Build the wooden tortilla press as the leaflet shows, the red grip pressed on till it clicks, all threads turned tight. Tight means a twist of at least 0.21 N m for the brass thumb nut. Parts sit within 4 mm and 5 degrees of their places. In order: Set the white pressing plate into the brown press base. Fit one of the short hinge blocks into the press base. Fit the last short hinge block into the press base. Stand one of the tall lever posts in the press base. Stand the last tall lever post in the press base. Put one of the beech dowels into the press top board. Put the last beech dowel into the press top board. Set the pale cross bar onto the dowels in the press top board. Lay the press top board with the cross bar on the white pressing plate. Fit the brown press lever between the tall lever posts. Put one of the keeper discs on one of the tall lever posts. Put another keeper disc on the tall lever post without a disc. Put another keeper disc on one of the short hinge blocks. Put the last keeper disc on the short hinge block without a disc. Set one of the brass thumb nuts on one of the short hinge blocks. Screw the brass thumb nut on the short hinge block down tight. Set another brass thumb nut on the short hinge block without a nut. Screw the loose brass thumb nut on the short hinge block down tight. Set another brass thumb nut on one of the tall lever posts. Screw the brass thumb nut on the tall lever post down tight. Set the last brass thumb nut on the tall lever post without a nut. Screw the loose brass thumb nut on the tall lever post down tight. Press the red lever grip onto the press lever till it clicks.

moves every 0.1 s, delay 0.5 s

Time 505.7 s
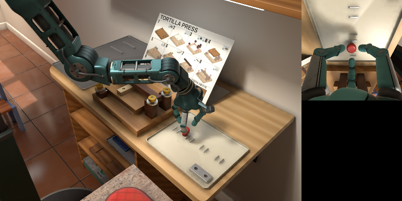C537 R528666435500600500402500479041t500471652i525514652m475514652e442601433

hold
Rt500503500i498499500m502499500
Rt500505500i496498500m504498500
hold
Rt500505500i496498500m504498500
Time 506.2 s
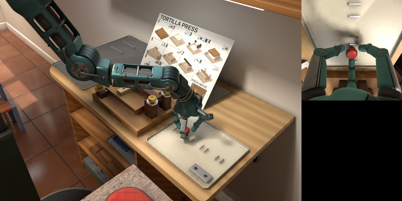C537 R529671436500600500402500480041t500471652i525514652m475514652e443601433

Rt500505500i496498500m504498500
Rt500505500m504498500
Rt500499500i496498500m499500500
Rt500507497i491495496m509495496
Rt500516492i482489489m519489489
Rt500517492i482489489m520488489
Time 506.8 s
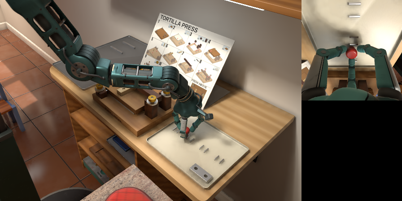C537 R529671436500600500402500480032t500476652i521512652m479512652e443601433

Rt500515493i483490490m518489490
Ri484491491
hold
hold
R499499498
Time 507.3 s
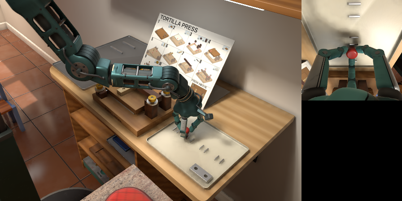C537 R529671436500600500402500480025t500480652i518510652m481511652e443601433

R499494499
R499487499
R498482499
R498477498
R498466498
R498456499500499500500
R495450502501497501500t500515493i482490490m519488489
R490451507501494501500t500517491i480489488m521487487
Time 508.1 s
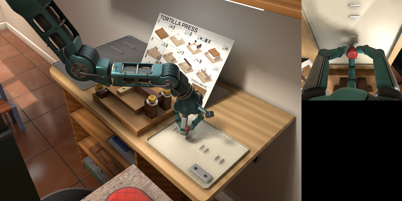C537 R529668436500600500402500480025t500480652i518510651m481511652e443601433

R479463519500486500500t500519490i477487486m524486485
R467478530500477500500t500520489i476487485m525485484
R460491537500472501500t500520490
R458497539500470501500m525485485
R458501540500470501500
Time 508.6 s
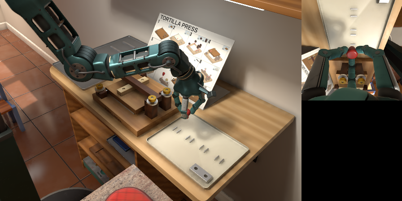C537 R528647436500600501403500477025t500480652i518510651m481511652e442602433

R458502539501470501500
R458502539501470501500
R458502539501470501500
R458501539501470501500
R458501539501470501500
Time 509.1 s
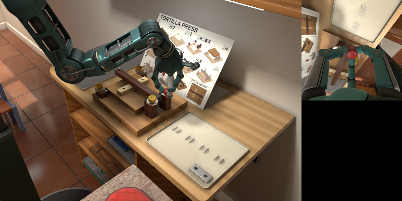C537 R511638453501600500421500439024t500481651i518510651m481511651e433606436

R457502540501470501500
R457502540501470501500
R458501539501471500500
R459501539501471500500
R462501535500473501500
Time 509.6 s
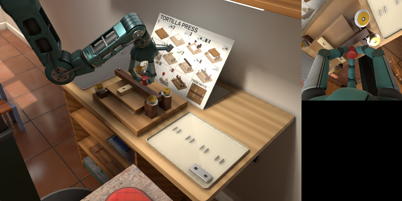C537 R490638474500600500462500407024t500481651i518510651m481511651e423609440

R466501530500476501500
R475501523501483501500
R483501515501489501500
R491500507501494501500
R495500503501497500500
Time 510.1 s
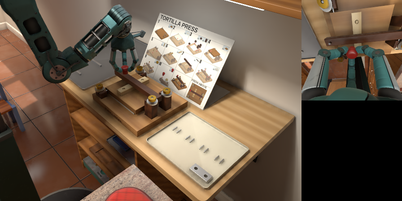C537 R469639494501600500514500401024t500481651i518510651m481511651e417610444

R497501501
R498501499500499500500
hold
R499500499
hold
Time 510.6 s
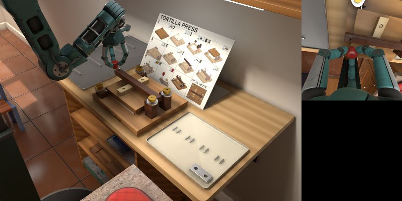C537 R460638504500600500536500407024t500481651i518510651m481511651e416610447

Rt500519490i476487485m524485484
R499501499i476487485m524484484
R502503503500500501500i476487485m524484484
R505506507499500502500i476487485m524484484
R507507510499500503500i476487485m524484484
R506506510i476487485m524484484
R504506506500500501500i476487485m524484484
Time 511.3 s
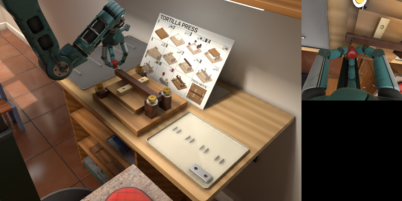C537 R460639504500600500537500407024t500481651i518510651m481511651e416610447

R502507502i476487485m524484484
R500509500i476487485m524484484
R499509499i476487485m524484484
Ri476487485m524484484
Ri476487485m524484484
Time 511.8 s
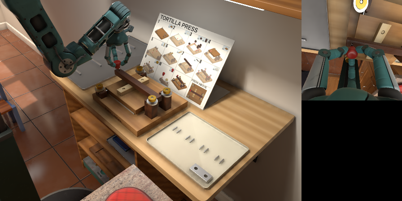C537 R462641508496600499537500407024t500480651i518510651m481511651e420608450

Ri476487485m524484484
Ri476487485m524484484
R498501499t500522488i472485481m528482481
R498503499t500525486i469483478m531481477
R499505499i469483477m532480476
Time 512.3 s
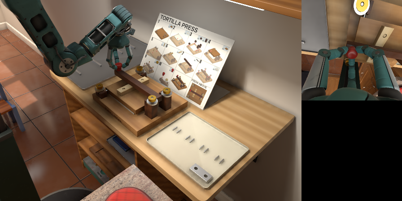C537 R463645509496600499537500407024t500480651i518510651m481511651e420608451

R499506499t500526485i469483477m532480476
R499507498i469483477m532480476
R499508498i469483478m532480476
R499510498i469484478m532480476
R499511498499500501500i469484479m531480477
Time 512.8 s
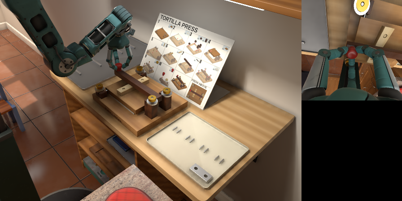C537 R463645509496600499537500407024t500481651i517510651m482511651e420608450

R499511498i469484479m531480477
hold
R499510498
R499506498
R499502498
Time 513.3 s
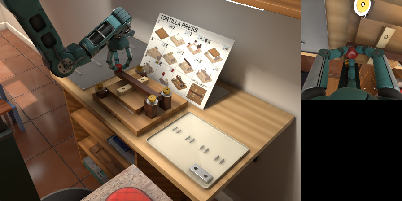C537 R463646509497600500537501407024t500481651i517510650m481511651e420608450

R499498498
R499494498
R499493498t500524487i472484481m530483480
R498494498t500518491i478487487m523487486
hold
Rm524486486
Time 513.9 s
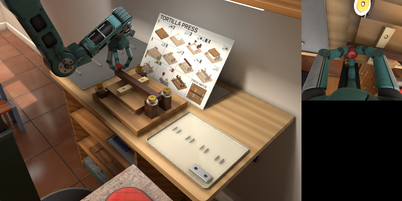C537 R463646509496600499537500407024t500481651i517510651m482511651e420608450

R499499500t500521489i474485483m527485483
Rt500523487i471483480m530483480
R498500499t500526485i469482476m533481476
hold
R498501499
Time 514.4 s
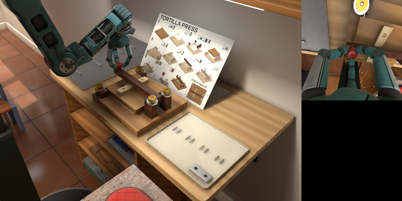C537 R463644509496600499537500407024t500481651i518510651m481511651e420608451

R498504499i469482477
R498508499
R498507499
Rt500520489i474485483m527485482
Rt500518491i478487486m524487485
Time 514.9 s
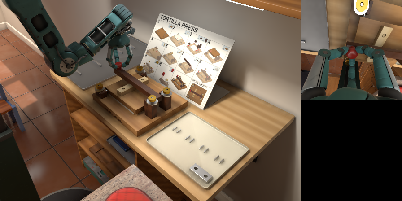C537 R463644509496600499537500407024t500481651i517510651m481511652e420608451

hold
hold
R500500499
hold
R500500500
R500501500
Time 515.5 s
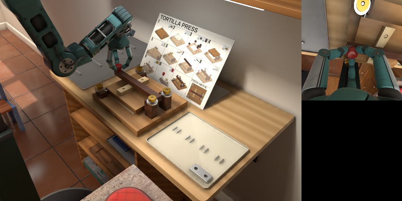C537 R463646509496600498537500407024t500481651i517510651m481511652e420608450

hold
Rt500521489i474485483m527485482
Rt500523487i472484480m530483479
Rt500526485i469482477m533481476
Rt500520490i475486484m526485484
Rt500507497i491495496m509495496
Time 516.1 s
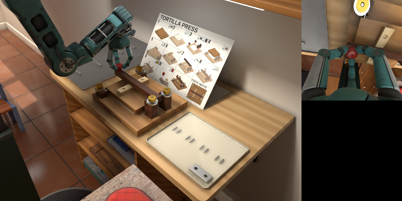C537 R463646509496600498537500407024t500481651i517510651m481511652e420608451

Rt500499500i501500500m499500500
Rt500499500i501501500
Rt500498500i501501500m499501500
Rt500498500i502501500m499501500
Rt500494500i505503500m496503500
Rt500493501i506503501m494503500
R499501499i505503501
Rt500497500m498501500
hold
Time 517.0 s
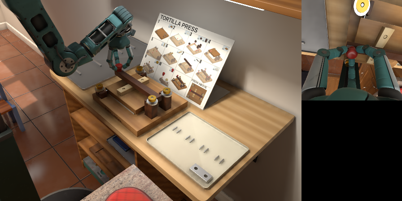C537 R463645509496600498537500407029t500478652i519511651m479512652e420608451

Rt500499500
R499499499
R499490498
R498480498
R496472498502501500500
R493466497505503499500
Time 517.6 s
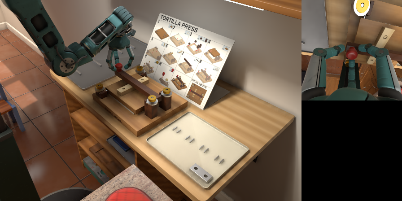C537 R464646509496600498537500407043t500470652i525515652m474515652e420608451

R489459495507504499500
R486456493509504499500
R486458494509504499500
R488464495508504499500
R491473496505503500500
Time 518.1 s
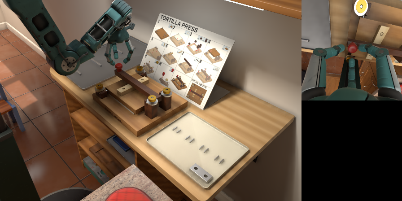C537 R463637509496600500537502407043t500470653i525515652m474515652e422608452

R494482497503502500500
R496490498502501500500
hold
hold
hold
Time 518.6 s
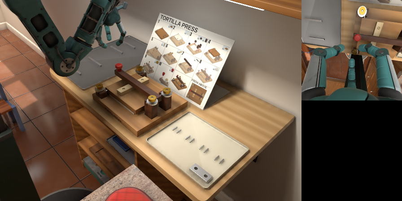C537 R457616507500599515530515406043t500470653i525515652m474515652e422608451

R499500499
hold
hold
hold
hold
hold
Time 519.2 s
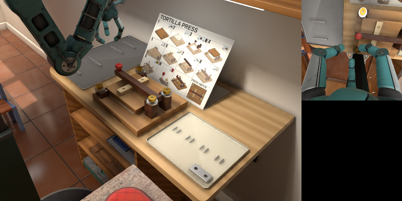C537 R456612507500598518529517406043t500470653i525515652m474515652e423608451

hold
hold
hold
hold
hold
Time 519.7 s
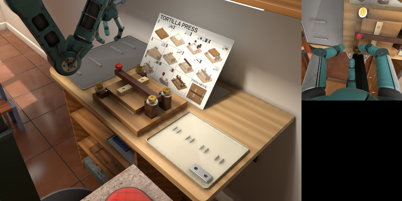C537 R456612507500598518529517406043t500470653i525515652m474515652e423608451

hold
hold
hold
hold
hold
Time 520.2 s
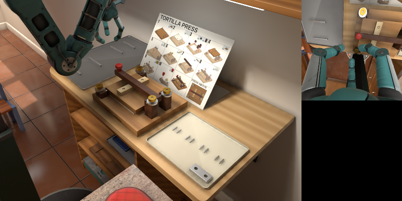C537 R456612507500598518529517406043t500470653i525515652m474515652e423608451

done
